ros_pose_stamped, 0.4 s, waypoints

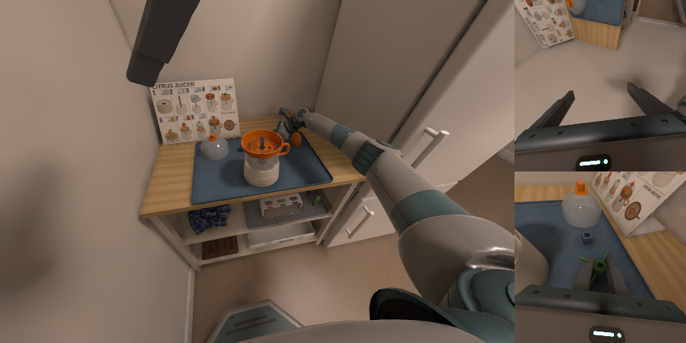R 847 -187 34, 33 69 -64, 90 -43 0, 31. L 411 61 550, 38 63 -68, -84 -8 -54, 128. Base. Head -12 45. Camera 135 -19 568, 68 -15 -72, -21 -98 0
right_pose: {position: {x: 0.8470, y: -0.1874, z: 0.0345}, orientation: {x: -0.766, y: -0.484, z: -0.357, w: 0.228}}
right_gripper: {position: 0.0308}
left_pose: {position: {x: 0.4107, y: 0.0615, z: 0.5500}, orientation: {x: -0.735, y: 0.548, z: 0.039, w: 0.397}}
left_gripper: {position: 0.1280}
base: {forward: 0.0000, left: 0.0000, turn_left: 0.000}
head: {pan: -0.211, tilt: 0.792}

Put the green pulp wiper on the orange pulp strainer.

right_pose: {position: {x: 0.8226, y: -0.1815, z: 0.1782}, orientation: {x: -0.800, y: -0.427, z: -0.372, w: 0.200}}
right_gripper: {position: 0.0000}
left_pose: {position: {x: 0.4104, y: 0.0616, z: 0.5501}, orientation: {x: -0.735, y: 0.548, z: 0.039, w: 0.397}}
base: {forward: -0.0001, left: 0.0000, turn_left: 0.000}
